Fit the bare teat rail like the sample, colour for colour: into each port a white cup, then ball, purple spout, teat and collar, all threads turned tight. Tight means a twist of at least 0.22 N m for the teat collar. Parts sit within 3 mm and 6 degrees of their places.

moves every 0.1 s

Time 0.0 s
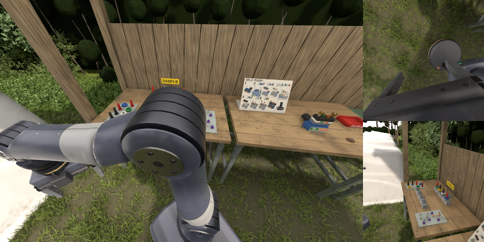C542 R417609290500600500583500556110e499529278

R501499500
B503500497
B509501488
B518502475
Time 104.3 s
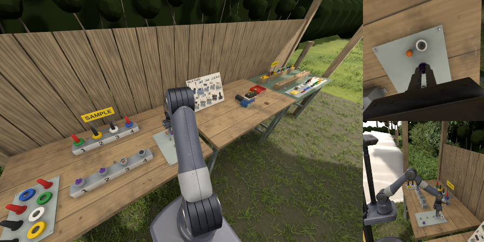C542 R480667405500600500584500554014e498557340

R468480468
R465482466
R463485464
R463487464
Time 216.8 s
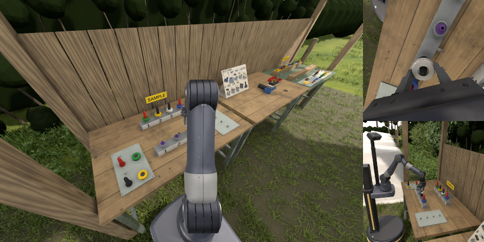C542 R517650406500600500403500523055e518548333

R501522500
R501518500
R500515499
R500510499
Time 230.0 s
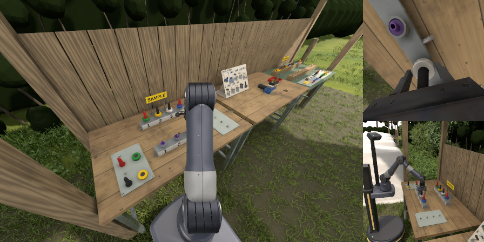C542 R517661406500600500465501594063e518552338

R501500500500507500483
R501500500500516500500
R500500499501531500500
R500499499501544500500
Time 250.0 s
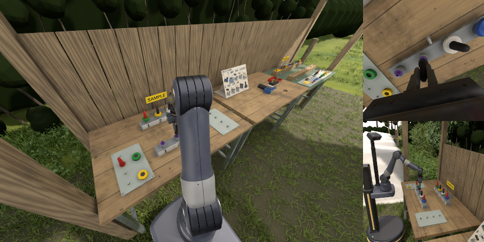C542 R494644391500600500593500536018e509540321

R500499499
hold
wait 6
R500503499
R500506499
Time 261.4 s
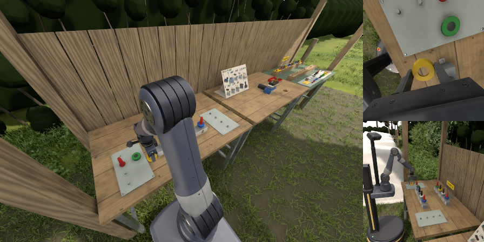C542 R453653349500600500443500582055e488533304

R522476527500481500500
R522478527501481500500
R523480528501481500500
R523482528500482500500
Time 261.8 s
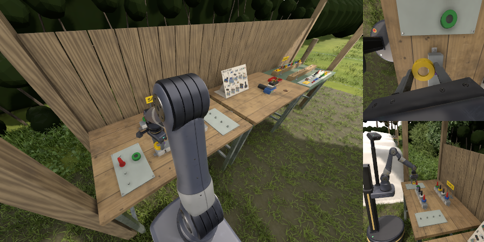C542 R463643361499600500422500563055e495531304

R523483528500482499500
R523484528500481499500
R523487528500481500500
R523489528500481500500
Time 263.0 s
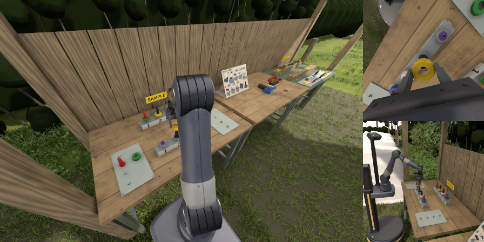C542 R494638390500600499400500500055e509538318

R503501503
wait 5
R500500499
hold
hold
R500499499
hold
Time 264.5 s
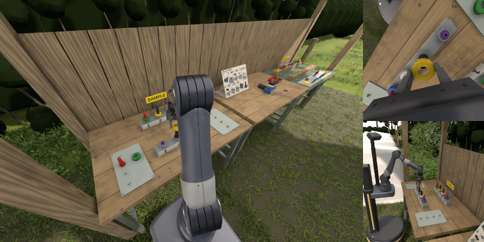C542 R494641391500600500400500499055e509539319

R501518499
R500523499
R500526500
R500525500
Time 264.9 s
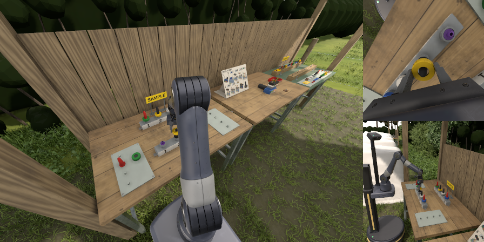C542 R494651391500600500400500499055e509542324

R501523499
R501519499
R501516500
R500511500
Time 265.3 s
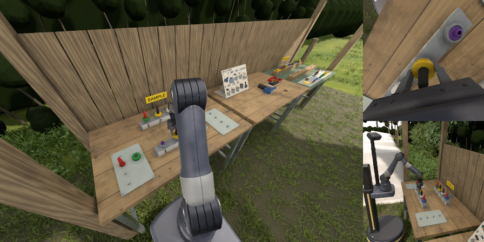C542 R494660391500600500400500499055e508545328

R500507499
hold
hold
R501501499500506500500
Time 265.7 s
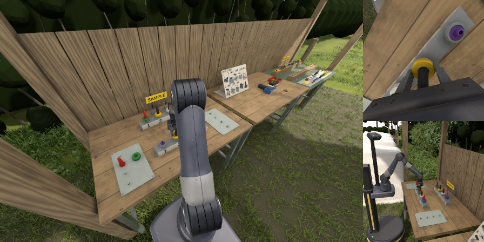C542 R494660391500600500400500500055e507546329

R501501499500515500500
R501501499500531500500
R501501499500544500500
R500501499500550500500
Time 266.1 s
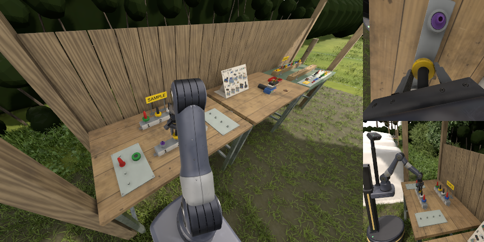C542 R494660391500600500413500549055e508545329

R500502499500551500500
R500502499500551500500
R500502499500552500500
R500502499500551500500
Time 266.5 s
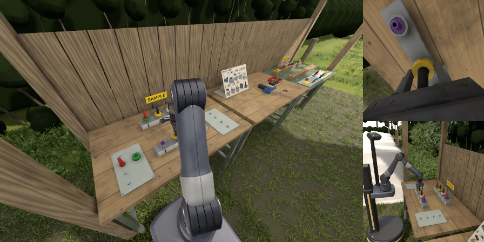C542 R486658391500600500471500596055e500543329

R500502499500551500500
R500502499500551500500
R500502500500552500500
R500502500500552500500
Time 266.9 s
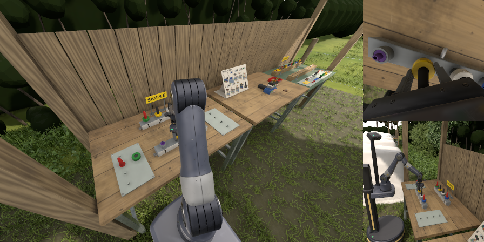C542 R486658391500600500546500589055e500543330

R500502500500551500500
R500502500500551500500
R500501500500551500500
R500501500500551500500
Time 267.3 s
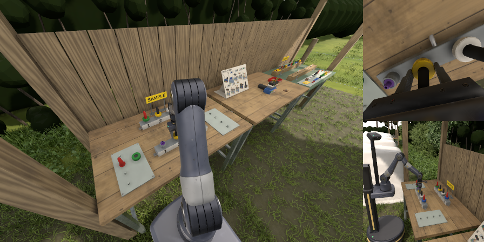C542 R486658391500600500594500533055e500543330

R500502500500552500500
R500502500500552500500
R501502500500551500500
R501502500500551500500
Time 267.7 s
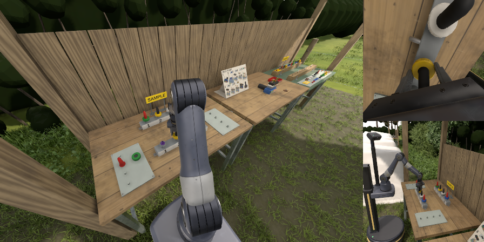C542 R486659391500600500591500458055e500543330

R501502500500552500500
R501502500500552500500
R501502500500551500500
R501502500500551500500
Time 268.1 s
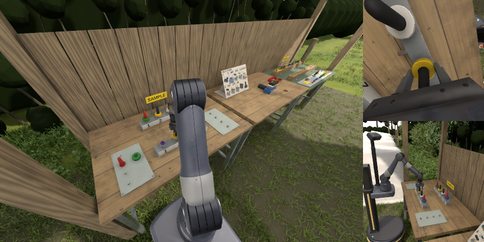C542 R486659391500600500536500407055e500543330

R501502500500551500500
R501502500500552500500
R501502500500552500500
R501501499500551500500
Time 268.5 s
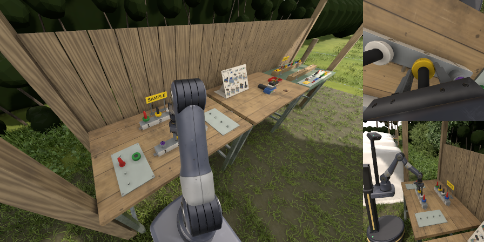C542 R486659391500600500460500408055e500543330

R501502499500551500500
R501502499500552500500
R501502499500548500500
R501501499500530500500
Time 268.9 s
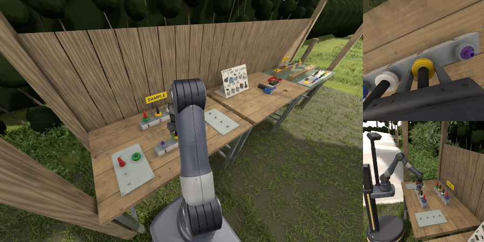C542 R494661391500600500410500457055e507546329

hold
hold
hold
R501501499500492500510
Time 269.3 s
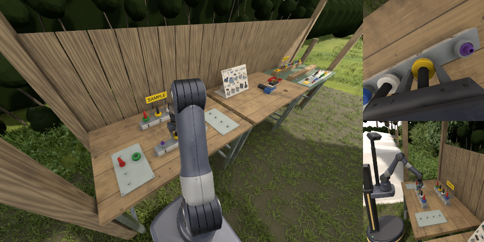C542 R494661391500600500409500459055e507546329

R501501499500482500508
R501500499500468500500
R500499500500455500500
R500499500500450500500
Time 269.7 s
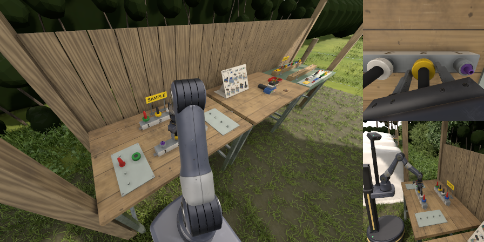C542 R494661391500600500444500417063e507546329

R500499499500449500500
R500499499500448500500
R501499500500448500500
R501499500500449500500
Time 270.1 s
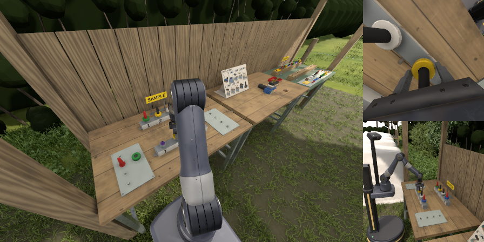C542 R494661391500600500519500402063e507546329

R501499499500449500500
R500499499500449500500
R500499499500449500500
R500499500499449500500
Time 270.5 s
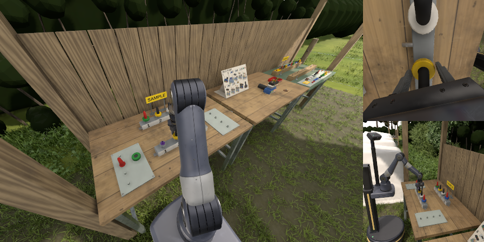C542 R494661391500600500582500443063e507546329

R500500500499449500500
R500500499500449500500
R501499499500448501500
R501499499500448501500
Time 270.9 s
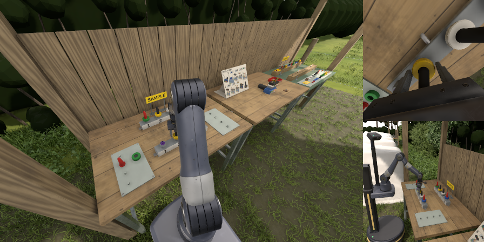C542 R494661391500600500598500517063e507546329

R501499500500449500500
R500499499500449500500
R500499499500448500500
R500499499500449500500
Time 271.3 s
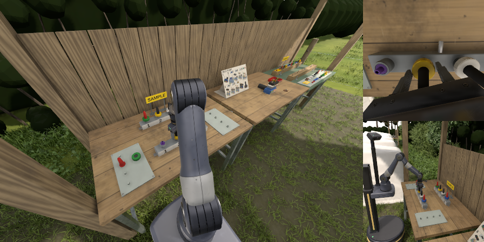C542 R494661391500600500558500582063e507546329

R500499500500449500500
R500499500500449500500
R501500499500448500500
R501500499500449500500
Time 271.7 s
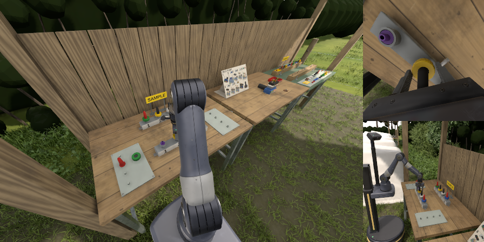C542 R494661391500600500483500599063e507546329

R501499499500452500500
R500499499500471500500
R500499499500490500500
hold
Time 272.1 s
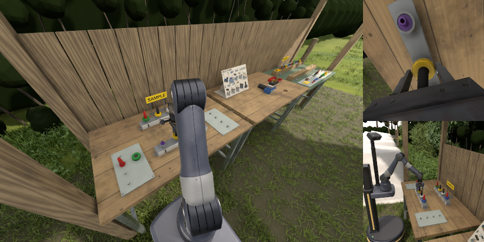C542 R494661391500600500450500586063e507546329

R501500500500500500500
hold
R500499499500501500483
R500499499500507500500
R500500499500515500500
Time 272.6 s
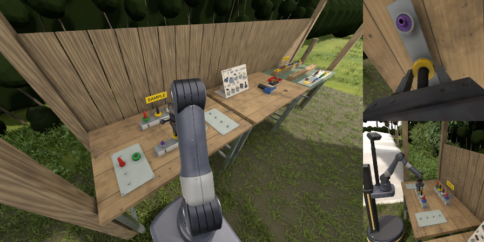C542 R494661391500600500453500588055e507546329

R501500500500530500500
R501500500501544500500
R501500500501550500500
R501500500500552500500
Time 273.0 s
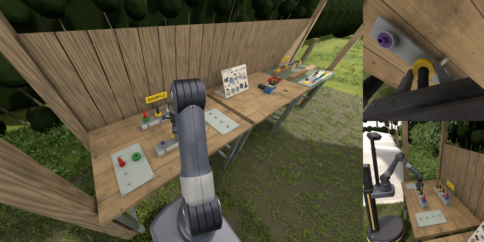C542 R494661391500600500510500599055e507546329

R501500499500552500500
R501500499501552500500
R501500499500551500500
R501500499500551499500
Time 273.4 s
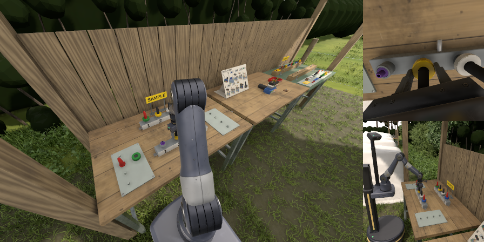C542 R494661391499600500578501563055e508546329

R500500499500552499500
R500500499500552499500
R500500499500551499500
R501500499500551499500
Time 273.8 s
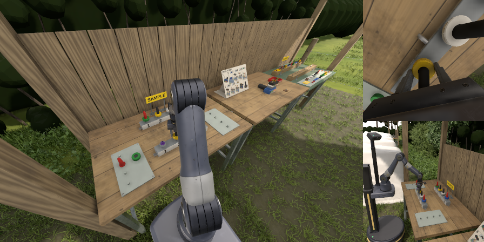C542 R494661391499600500599501489055e507546329

R500500499500551499500
R500500499500551499500
R500500499500551499500
R500500499500551499500
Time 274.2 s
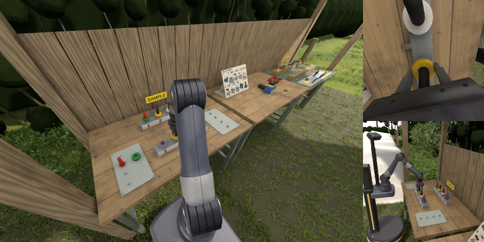C542 R494661391500600500563500422055e507546329

R500500499500552500500
R500500499500552500500
R500500499499552500500
R500500499500551500500
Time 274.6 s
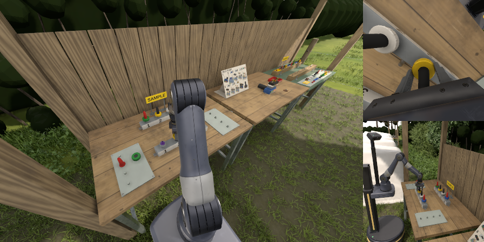C542 R494661391500600500489500401055e507546329

R500500500500552500500
R500500500500552500500
R500500500500552500500
R500500500500548500500
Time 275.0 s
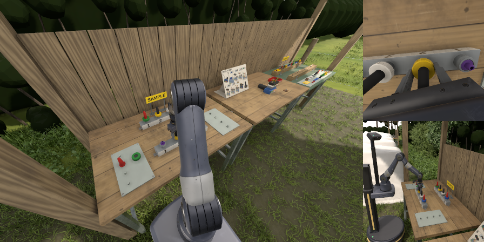C542 R486659391500600500423500436055e500544330

R500500500500530500500
R500500500500511500500
hold
hold
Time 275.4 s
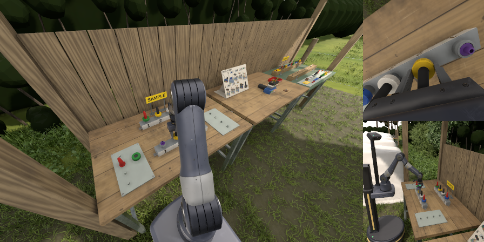C542 R486659391500600500408500460055e500544330

R500500500500491500510
R500500500500481500508
R500500500500467500500
R501499499500455501500
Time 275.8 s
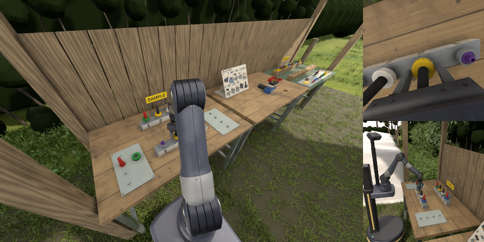C542 R494661391501600500423500436063e507546329

R501499499500449501500
R501499499500448500500
R500500499500449500500
R500500499500449500500
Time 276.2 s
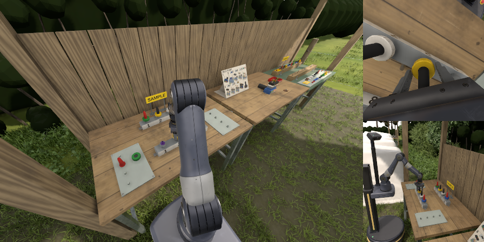C542 R494661391500600500490500401063e507546329

R500499500500449500500
R500499500500449500500
R501499499500448500500
R501500499500449500500
